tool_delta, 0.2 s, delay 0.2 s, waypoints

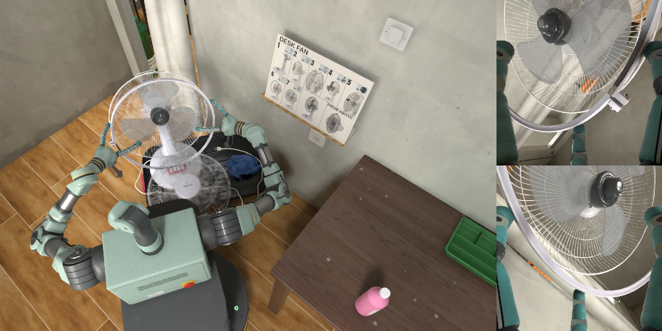R -173 1158 990, -87 19 45, -29 -94 -16, 142, tips 0 -83 146, 71 41 146, -71 41 146. L -530 1133 851, 30 28 91, -44 89 -13, 142, tips 0 82 147, 72 -41 147, -71 -41 147. Base. Camera 1949, 0 84 54, 100 0 0

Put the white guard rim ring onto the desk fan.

R488497532499501501492t500512504i500500500m510497504 L482509525501502500492t500493503i501499500m514504504 B500500500
